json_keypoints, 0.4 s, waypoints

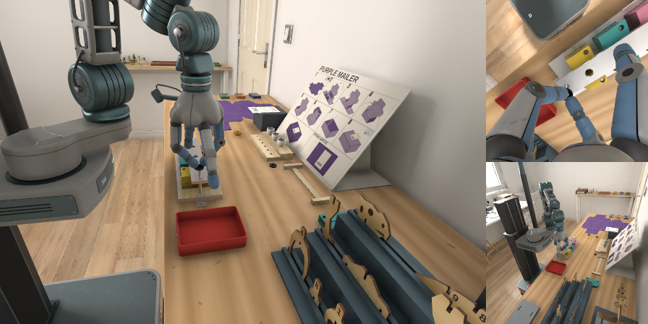R 401 -91 904, 1 0 -100, 98 19 1, 2, tips 0 -11 156, 98 0 156, 0 10 155, -100 0 155. Base. Camera 357 -639 1186, 23 86 -46, 97 -23 5
{"arm": {"points": [399.6, -91.0, 1024.3, 389.8, -92.7, 904.2, 411.4, -88.5, 904.4], "thumb": [0.0, -11.3, 156.1], "index": [98.2, 0.0, 155.7], "middle": [0.0, 9.7, 155.4], "ring": [-100.1, 0.0, 154.8]}, "base": [0.0, 0.0, 0.000]}

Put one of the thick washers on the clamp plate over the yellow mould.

{"arm": {"points": [399.8, -90.6, 1021.7, 390.7, -92.2, 901.6, 410.3, -88.3, 901.7], "thumb": [0.0, -8.2, 154.6], "index": [97.1, 0.0, 155.7], "middle": [0.0, 4.9, 153.0], "ring": [-98.2, 0.0, 155.5]}, "base": [-0.1, 0.0, 0.000]}
